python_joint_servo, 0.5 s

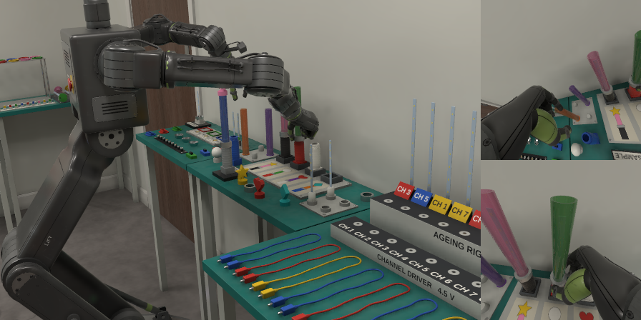R joints 83 20 -109 79 46 -31 104, 606 32 864, 2 54 -84, 100 -5 -1, 17, tips 14 24 124, 15 69 125, 7 43 72, -9 40 64, -21 39 57. L joints 96 46 -96 119 57 -96 103, 478 199 986, 0 0 -100, -86 -51 0, 20, tips 15 -22 124, 15 -72 125, 7 -44 74, -10 -40 66, -21 -39 60. Torso joints 415. Base. Camera -184 -1518 1352, 34 89 -31, 93 -37 -6
right.servo_j([1.457, 0.341, -1.903, 1.370, 0.801, -0.535, 1.820])
right.gripper.move(0.017)
right.move_thumb(0.014, 0.024, 0.124)
right.move_index(0.015, 0.069, 0.125)
right.move_middle(0.007, 0.043, 0.072)
right.move_ring(-0.009, 0.040, 0.064)
right.move_little(-0.021, 0.039, 0.057)
left.servo_j([1.679, 0.799, -1.668, 2.085, 0.997, -1.672, 1.798])
left.gripper.move(0.020)
left.move_thumb(0.015, -0.022, 0.124)
left.move_index(0.015, -0.072, 0.125)
left.move_middle(0.007, -0.044, 0.074)
left.move_ring(-0.010, -0.040, 0.066)
left.move_little(-0.021, -0.039, 0.060)
torso.move(0.415)
base.move(0.000, 0.000, 0.000)

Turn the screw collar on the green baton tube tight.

right.servo_j([1.322, 0.096, -1.733, 1.340, 0.510, -1.396, 2.550])
right.gripper.move(0.002)
right.move_thumb(0.016, 0.033, 0.122)
right.move_index(0.017, 0.060, 0.123)
right.move_middle(0.007, 0.043, 0.067)
right.move_ring(-0.009, 0.040, 0.060)
right.move_little(-0.021, 0.040, 0.054)
left.servo_j([1.678, 0.798, -1.669, 2.084, 0.996, -1.672, 1.799])
left.move_index(0.016, -0.071, 0.125)
left.move_ring(-0.010, -0.041, 0.066)
